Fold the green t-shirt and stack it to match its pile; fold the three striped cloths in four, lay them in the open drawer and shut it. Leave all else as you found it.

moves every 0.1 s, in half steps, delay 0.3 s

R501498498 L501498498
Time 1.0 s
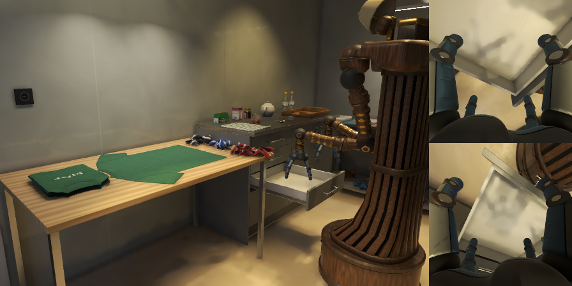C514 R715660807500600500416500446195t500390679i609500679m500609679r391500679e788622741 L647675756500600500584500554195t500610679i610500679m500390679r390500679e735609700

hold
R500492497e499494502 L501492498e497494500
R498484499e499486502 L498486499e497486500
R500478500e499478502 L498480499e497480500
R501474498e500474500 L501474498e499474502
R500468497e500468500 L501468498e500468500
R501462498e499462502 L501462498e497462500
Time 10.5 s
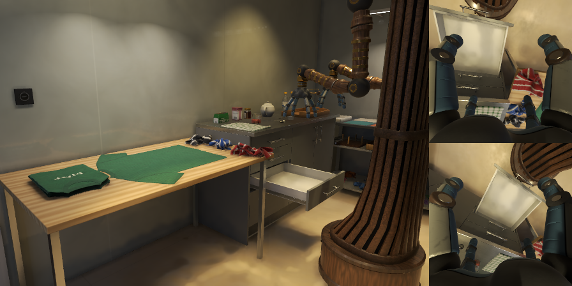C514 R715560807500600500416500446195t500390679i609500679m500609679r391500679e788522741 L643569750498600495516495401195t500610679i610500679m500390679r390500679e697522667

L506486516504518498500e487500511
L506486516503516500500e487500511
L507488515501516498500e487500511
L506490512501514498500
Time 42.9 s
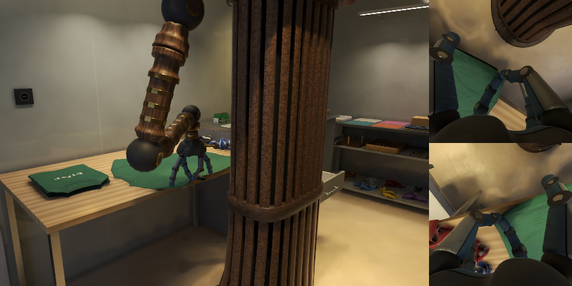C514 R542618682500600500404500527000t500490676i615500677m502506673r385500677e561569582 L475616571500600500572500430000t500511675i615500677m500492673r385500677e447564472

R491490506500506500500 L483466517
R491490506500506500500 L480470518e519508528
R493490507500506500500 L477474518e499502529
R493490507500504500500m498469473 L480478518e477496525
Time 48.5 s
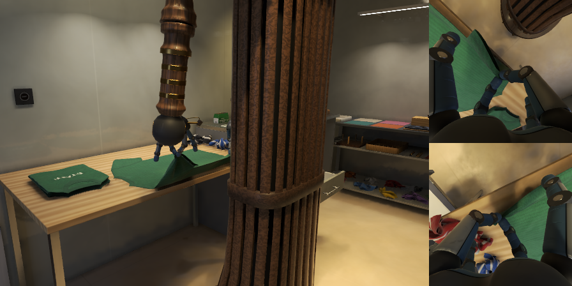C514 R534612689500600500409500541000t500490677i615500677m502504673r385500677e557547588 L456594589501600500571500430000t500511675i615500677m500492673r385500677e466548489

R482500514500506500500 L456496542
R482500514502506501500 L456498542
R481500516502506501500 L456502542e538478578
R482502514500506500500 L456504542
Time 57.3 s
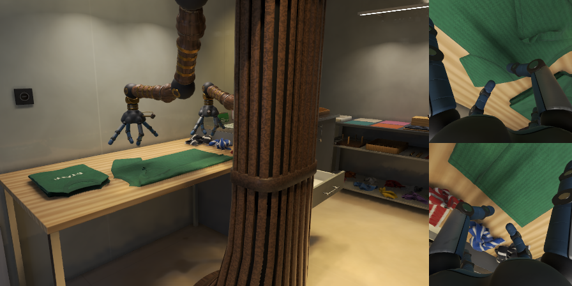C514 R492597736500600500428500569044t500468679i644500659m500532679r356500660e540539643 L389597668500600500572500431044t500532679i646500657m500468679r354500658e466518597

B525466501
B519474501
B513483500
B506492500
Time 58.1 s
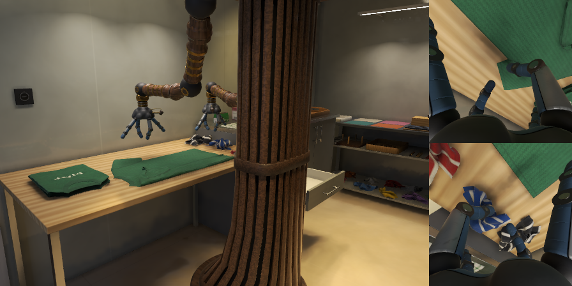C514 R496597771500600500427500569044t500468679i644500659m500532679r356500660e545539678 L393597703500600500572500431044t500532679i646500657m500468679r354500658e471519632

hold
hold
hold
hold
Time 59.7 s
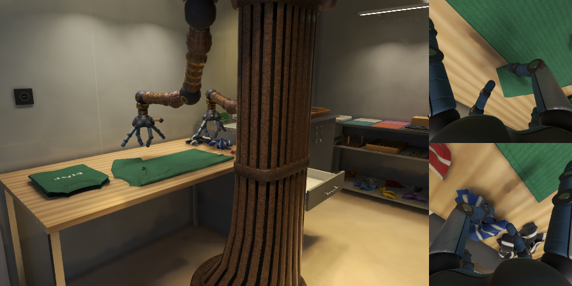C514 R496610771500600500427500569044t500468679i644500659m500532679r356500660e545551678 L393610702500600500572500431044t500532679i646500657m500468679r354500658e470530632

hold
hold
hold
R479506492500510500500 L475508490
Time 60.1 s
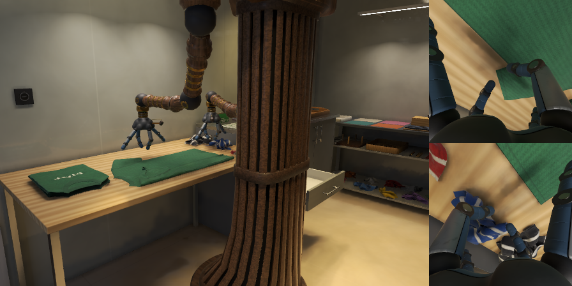C514 R496613770500600500427500569044t500468679i644500659m500532679r356500660e544556678 L393612702500600500572500431044t500532679i646500657m500468679r354500658e471535632

R457514484500520500500 L451514483
R448516480500522500500 L439516479
R451514480500522500500 L441516480
R452514481502524501500 L443514480
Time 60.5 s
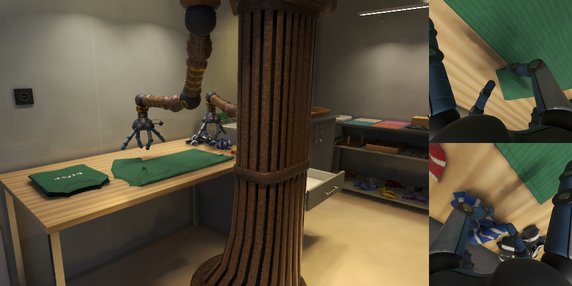C514 R495613770500600500428500570044t500468679i644500659m500532679r356500660e544555678 L392613702500600500572500431044t500532679i646500657m500468679r354500658e469534632

R454514482502524501500 L446514479
R452514481500522500500 L445514481
R452514481500522500500 L443514480
R451514480500522503500 L443516480500502500500
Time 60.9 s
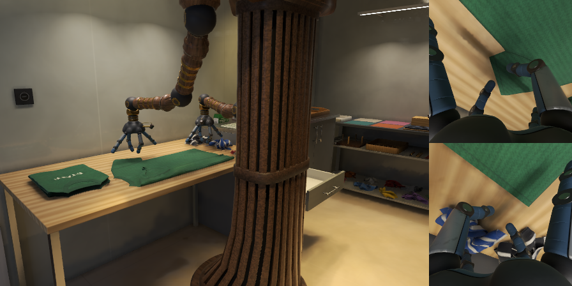C514 R483618766500600500444500583044t500468679i644500659m500532679r356500660e539554678 L377618698501600500572499431044t500532679i646500657m500468679r354500658e458531632

R451516480500522503500 L442516481
R452514481500522500500 L443514480
R456514483500520500500 L449512481
R475512490502512501500 L469510488
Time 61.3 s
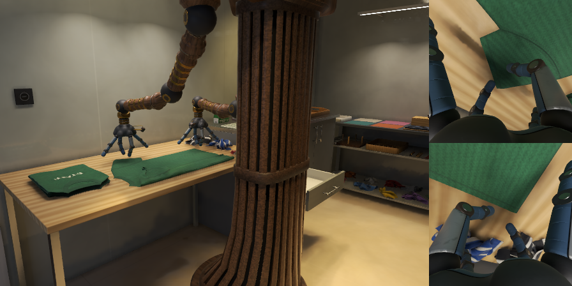C514 R472621762500600500459500591044t500468679i644500659m500532679r356500660e534552678 L365622694501600500572499430044t500532679i646500657m500468679r354500658e445525632

R493510495 L493508493
R503510500 L505508496
R503510500499500502500 L507506497500500503500
R503510500 L505506496
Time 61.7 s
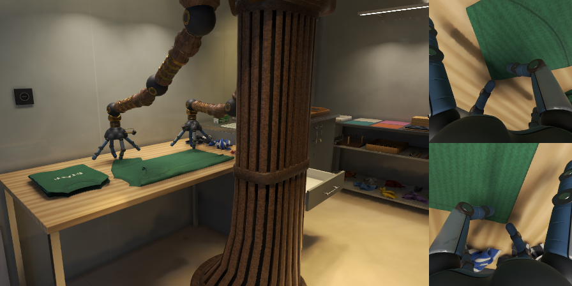C514 R463625759501600500473500596044t500468679i644500659m500532679r356500660e529550678 L354626691501600500572499430044t500532679i646500657m500468679r354500658e429516629

R501510498 L506510495
R501510498 L505508493
R501510498 L506504492e450460487
R501506498 L508504489e465472487
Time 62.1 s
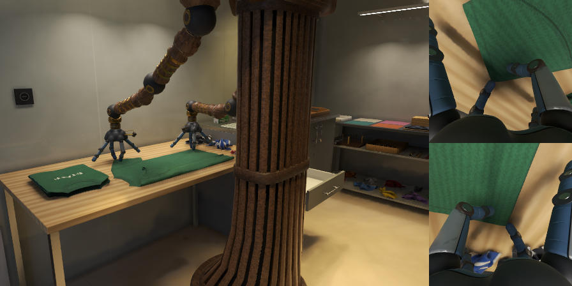C514 R463628759500600500473500596044t500468679i644500659m500532679r356500660e529550679 L354628691500600500572500430044t500532679i646500657m500468679r354500658e426514628

Lm500499501e487494494
hold
hold
Rt500502500i502500498m500497500r498500498 Lt500499501m500501501
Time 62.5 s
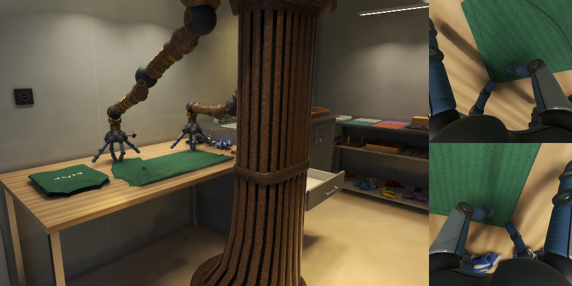C514 R463629759500600500473500596044t500468679i644500659m500532679r356500660e529550679 L353629691500600500572500430042t500531678i646500657m500469678r354500658e418507626

Rt500504500m500495500 Lt500496501m500504501
hold
Rt500504500m500495500r497500497 Lt500501500m500504500
Rt500499500m500499500 Lt500494497i499500501m500509496r501500501
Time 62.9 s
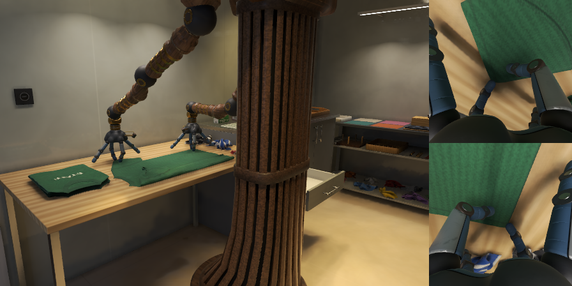C514 R463629759500600500473500596043t500469679i644500659m500531679r357500660e529550679 L353629691500600500572500430042t500531678i646500657m500469678r354500658e417507626

Rt500511495i500500499m500483492r498500499 Lt500483491i494500505m500523487r506500505
Rt500521488i497500503m500469481r502500501 Lt500474486i493500506m500534478r508500506
Rt500529482i494500505m500460470r506500504 Lt500475485i492500506m500533476r508500506
Rt500521486i493500505m500472478r508500506 L506494495i492500506m500521484r508500506
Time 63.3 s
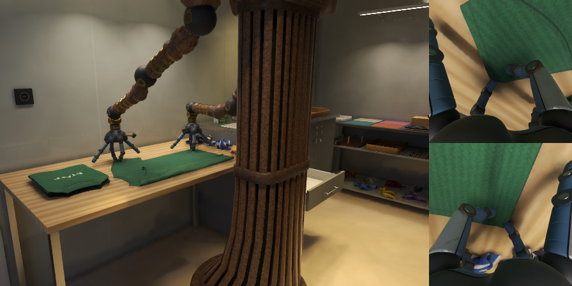C514 R463629759500600500473500596033t500473678i643500660m500526679r358500661e529550679 L353629691500600500572500430032t500527678i646500658m500476678r354500658e417507626

Rt500516490i492500506m500479484r508500506 Li492500506m500522484r508500506
Ri492500505r508500505 Lt500483489i492500505m500523484r508500505
Rt500516489i492500505m500477483r508500505 Lt500479488i492500505m500525483r508500505
Rt500521488m500474482r508500505 Lt500477487i492500505m500526483r508500505
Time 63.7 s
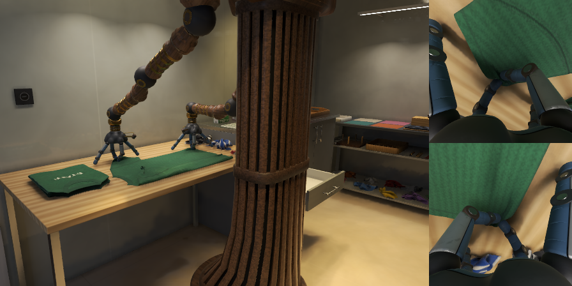C514 R463630759500600500473500596000t500488671i637500665m500506668r363500664e529550679 L353631691500600500572500430000t500512672i637500665m500492668r363500665e417507626

Rt500522487i493500504m500474482r508500505 Lt500476486i492500505m500527481r508500505
Rt500524486i493500504m500472480r509500505 Lt500474484i491500505m500530478r509500505
Rt500526483i494500503m500469477r508500504 Lt500473482i493500504m500531476r507500504
Ri495500502m500468475r506500503 Li495500503m500532475r505500502
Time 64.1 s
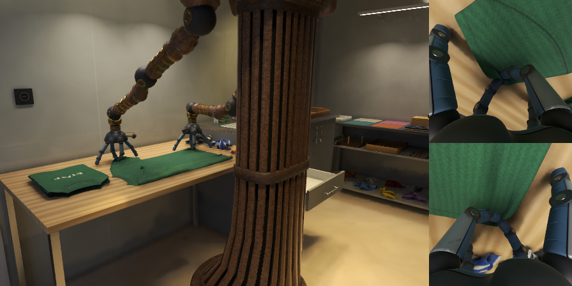C514 R463630759500600500473500596000t500487673i628500671m500505669r372500671e529550679 L353630691500600500572500430000t500513675i628500671m500494670r373500671e417507626

Rt500527481r505500502 Lt500473480i496500502m500533473r504500501
Ri496500502m500466472 Li498500501
Rt500527480i496500501 Li499500500m500534472
Ri497500501 Li499500500
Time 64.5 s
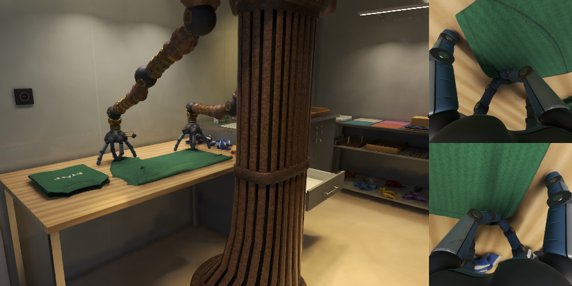C514 R463630759500600500473500596000t500488677i620500675m500506673r381500676e529550679 L353630691500600500572500430000t500511676i619500676m500492673r382500676e417507626

hold
R502494497 L509494491i499500500e525524506
R502488497 L509488491e551544511
R502484497m500466470 L510480493
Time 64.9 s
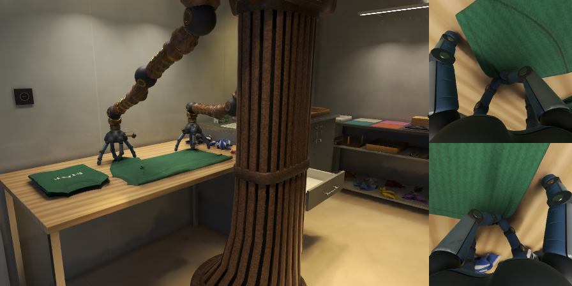C514 R463630759500600500473500596000t500488677i615500677m500506674r385500677e529550679 L353630691500600500572500430000t500511676i617500677m500492674r384500677e417507626

R502482497 L510476493
R501482498 L507476493
R502484497 L505478493r500500501
R501482498 L506480495
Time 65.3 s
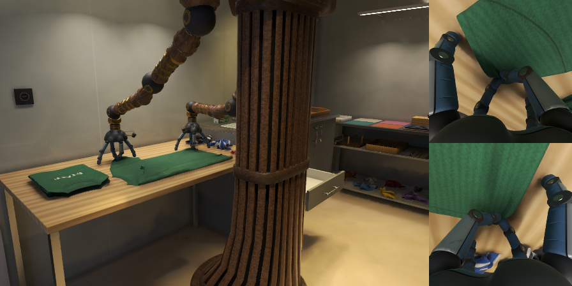C514 R463628759500600500473500596000t500488677i615500677m500506674r385500677e530550678 L353628691500600500572500430000t500511676i615500677m500492674r384500677e427515628

R501484498 L505480496
R501490498 L502486497r501500500
hold
hold
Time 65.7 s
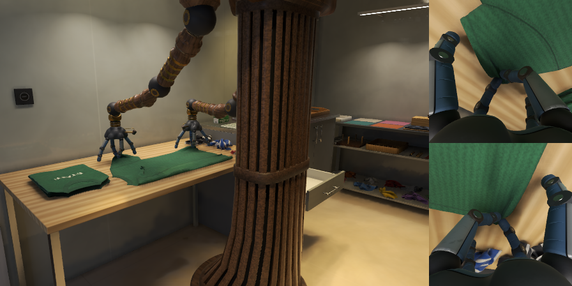C514 R463624759500600500473500596000t500488677i615500677m500506674r385500677e530551678 L354624690500600500572500430000t500511676i616500677m500492674r384500677e434519630

hold
hold
hold
R503498500 L505496496
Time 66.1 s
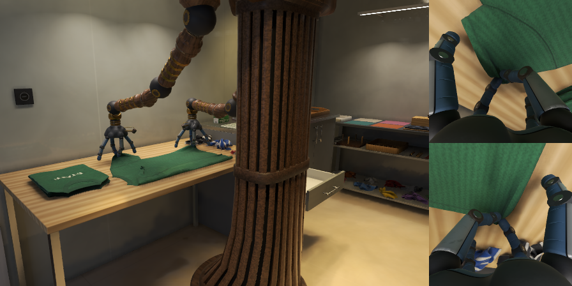C514 R463623759500600500473500596000t500488677i615500677m500506674r385500677e530550678 L354622690500600500572500430000t500511676i616500677m500492674r385500677e434520630

L507496497
R503498500
hold
L502496497
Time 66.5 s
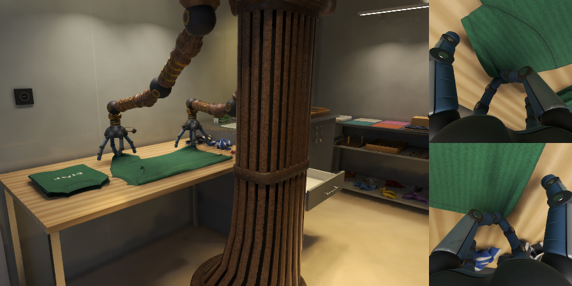C514 R463623759500600500473500596000t500488677i615500677m500506674r385500677e530550678 L354622690500600500572500430000t500511676i616500677m500492674r385500677e435520630

hold
hold
hold
R502492497503498502500 L503480495502500501500
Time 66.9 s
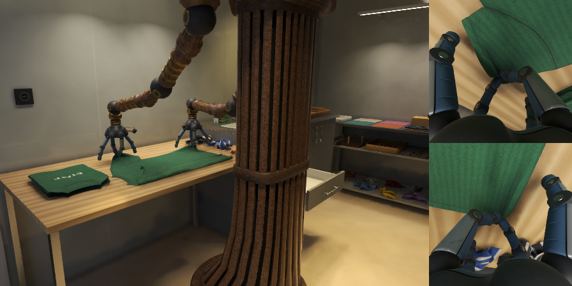C514 R463623759500600500473500596000t500488677i615500677m500506674r385500677e530550678 L355622690500600500572500430000t500511676i616500677m500492674r385500677e435520630

R503486495505494503500 L506460492505500503500
R506484495505494503500 L513454489505500506500
R507486493504494505500 L514456488504500505500
R506486492504494505500 L516458484505500503500
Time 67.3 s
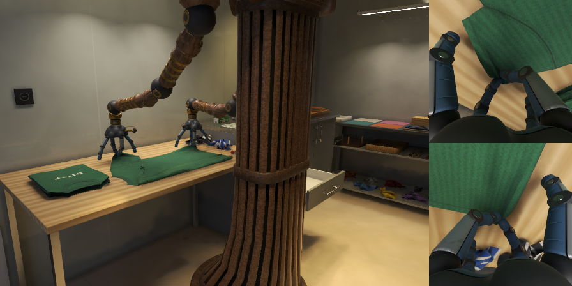C514 R463623759499600501472499596000t500488677i615500677m500506674r385500677e531551677 L354621690500600500572501430000t500511676i616500677m500492674r385500677e437521630

R509488491505494503500 L518458481505500503500
R510486490505494503500 L522462476502500504500
R511486488505494503500 L525462476502500504500e539522493
R512488486505494503500 L529464474505500503500e539524491
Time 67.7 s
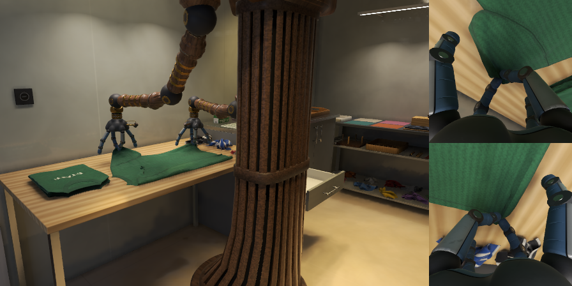C514 R464620758496600504468495595000t500488677i615500677m500506674r385500677e534553675 L357611688496600505571507430000t500511676i616500677m500492674r385500677e449530629

R515488486505494503500 L531466470505500503500e537526482
R516490484505494503500 L532468466504500505500
R514490483504494505500 L535470464502500504500
R517490483505494503500 L538474461503500502500
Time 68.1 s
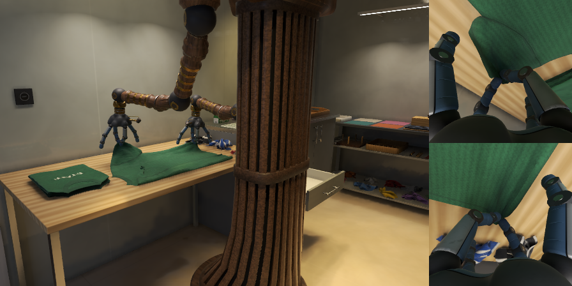C514 R466617756493599508464490593000t500488677i615500677m500506674r385500677e539556671 L362602683492599508571511431000t500511676i616500677m500492674r385500677e459537626

R518490481505494503500 L541476460505500503500
R519492479505494503500 L542478458505500503500
R519494479505494503500 L543480457503500502500
R519494479505494503500 L545484454503500502500
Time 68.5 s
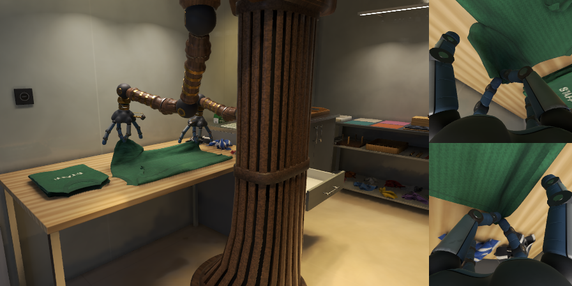C514 R470615753489599511459486590000t500488677i615500677m500506674r385500677e544559666 L369595676488599511571516431000t500511676i616500677m500492674r385500677e468545619

R519496479505494503500 L546488452505500503500e532530444
R521496478505494503500 L547490450505500503500
R522496479505494503500 L547494450503500502500
R523498477505494503500 L549498449503500502500
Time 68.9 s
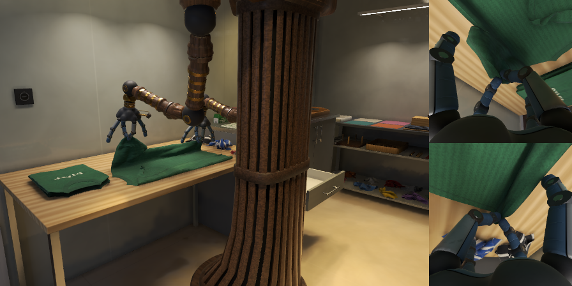C514 R474614749486598514456481588000t500488677i615500677m500506674r385500677e551561661 L379591667485598515570521432000t500511676i616500677m500492674r385500677e476553606

R522498476505494503500 L550500450503500502500
R519498477505494503500 L547502450503500502500
R521500478506494502500 L545504451505500503500
R522502479506496502500 L545506451505500503500
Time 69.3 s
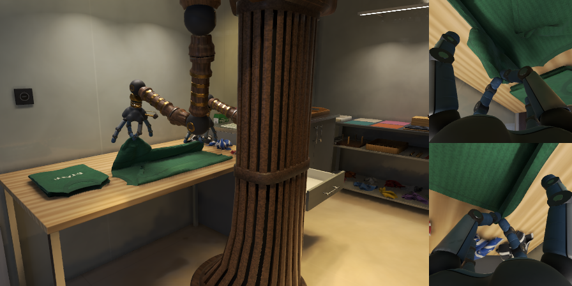C514 R479613745483597517452477585000t500488677i615500677m500506674r385500677e559563655 L389589656481596518569526433000t500511676i616500677m500492674r385500677e482560588

R519502479505496503500 L546510452505500503500e476500375
R519504479505494503500 L548514453506500502500
R522504479505494503500 L547518450504500501500
R522504479505494503500 L546520452503502502500
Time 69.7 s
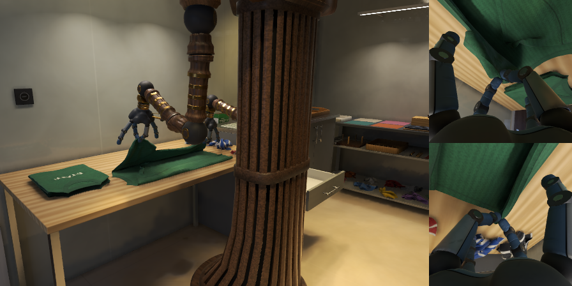C514 R483613740480596520449472582000t500488677i615500677m500506674r385500677e566564650 L399589646477595521568531434000t500511676i616500677m500492674r385500677e479564559

R521506481507494505500 L547522455505502503500
R520508482506494502500 L544524458506500502500
R518506481506494502500 L542528458506500502500e496470412
R517508483507494505500 L538530461505500503500e497468417
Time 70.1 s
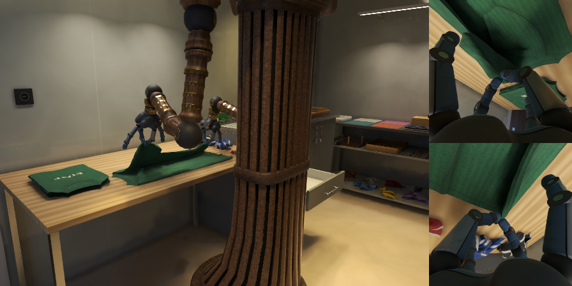C514 R487614736476594523447468578000t500488677i615500677m500506674r385500677e574565644 L410593636474593524567535435000t500511676i616500677m500492674r385500677e475561533

R519510484507496505500 L537530462505500503500e502468428
R516508487506496502500 L534530465505500503500
R516510487506494502500 L532534469505502503500
R514512488506494502500 L529536474505502503500
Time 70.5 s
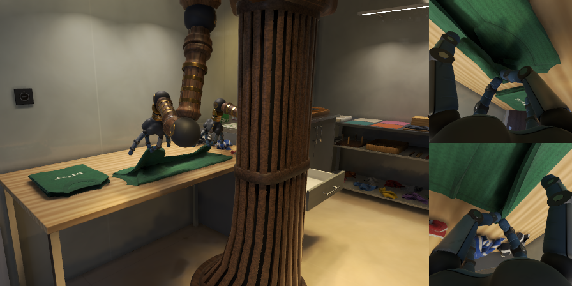C514 R491616732473593526444463574000t500488677i615500677m500506674r385500677e582564639 L419599627471592528566540436000t500511676i616500677m500492674r385500677e474554512

R513512489507494505500 L526536474504500505500
R511512491507494505500 L523538477504500505500
R511512491506494502500 L521540481505500503500e508478469
R509512491506496502500 L517540483505500503500e506482475
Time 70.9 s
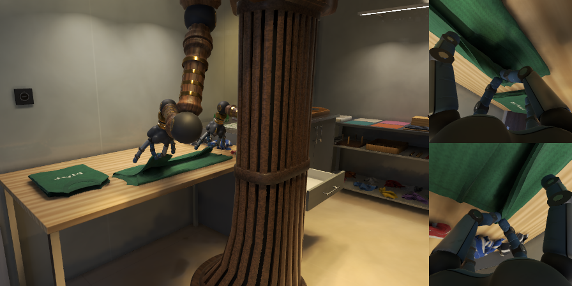C514 R494618729470591529441458570000t500489677i615500677m500506674r385500677e588563634 L425607621468590531564544437000t500511676i616500677m500492674r385500677e477548499

R507512493508496503500 L512540486507500505500e509488480
R505512496508494503500 L511540491507502505500e512492486
R505512496506494502500 L507540493504502505500e510494493
R502508497503496502500 L505526496e507498497
